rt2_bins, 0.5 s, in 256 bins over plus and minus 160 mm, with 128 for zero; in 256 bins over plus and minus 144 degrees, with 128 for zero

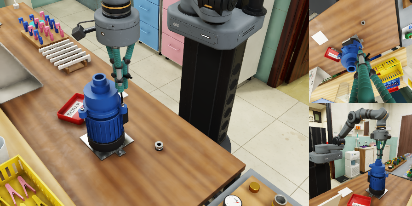R 594 135 228, 1 0 -100, -13 99 0, 4. Base. Camera 1048 639 732, -58 -50 -64, -66 75 1

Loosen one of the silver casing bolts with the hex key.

0 127 129 125 127 128 172 255 128 128 128
